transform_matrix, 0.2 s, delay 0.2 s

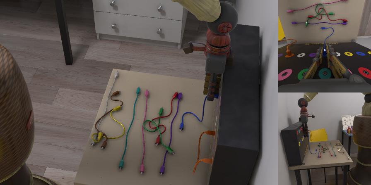R 751 96 938, 2 0 -100, 11 99 0, 12. Camera 603 -798 1878, -5 68 -73, 100 7 -1
matrix: -0.994 0.110 0.017 0.751 0.110 0.994 -0.004 0.096 -0.018 -0.002 -1.000 0.938; gripper: 0.012

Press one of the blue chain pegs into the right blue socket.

matrix: -0.994 0.111 0.016 0.750 0.111 0.994 -0.004 0.096 -0.016 -0.002 -1.000 0.938; gripper: 0.026
